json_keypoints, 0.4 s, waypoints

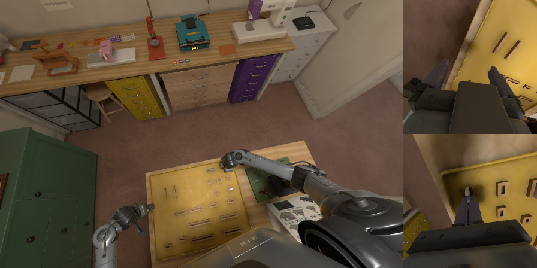R 294 -228 39, 0 0 -100, -98 20 0, 6. L 241 300 158, 0 0 -100, 7 -100 0, 93. Base. Head -23 69. Camera 211 -22 1050, 33 -14 -93, -39 -92 0
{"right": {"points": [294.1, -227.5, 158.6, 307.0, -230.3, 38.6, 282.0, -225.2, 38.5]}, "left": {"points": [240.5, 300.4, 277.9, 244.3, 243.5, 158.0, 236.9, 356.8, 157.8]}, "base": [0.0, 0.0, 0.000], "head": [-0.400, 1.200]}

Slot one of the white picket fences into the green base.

{"right": {"points": [292.1, -236.8, 198.8, 302.4, -238.9, 78.8, 282.8, -234.9, 78.8]}, "base": [-0.1, 0.2, 0.000]}
